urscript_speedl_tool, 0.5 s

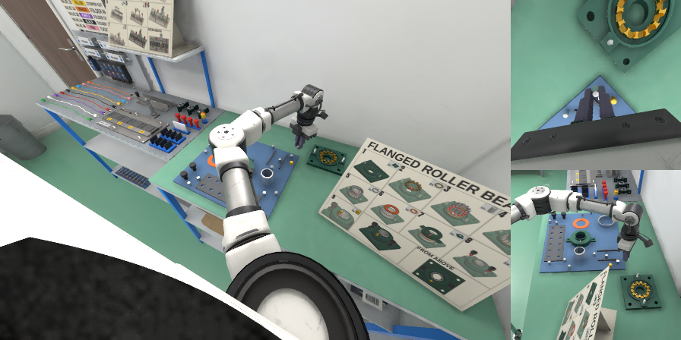R 196 514 580, 0 100 0, 54 0 -84, 12. Base. Head 26 50. Camera 1436, 0 77 64, 100 0 0

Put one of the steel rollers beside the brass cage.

speedl(in_tool([0.148, 0.115, 0.002, 0.00, 0.00, 0.00]), a=5)
rq_move(237)
set_base([0.000, 0.000, 0.000])
set_head([0.00, 0.00])
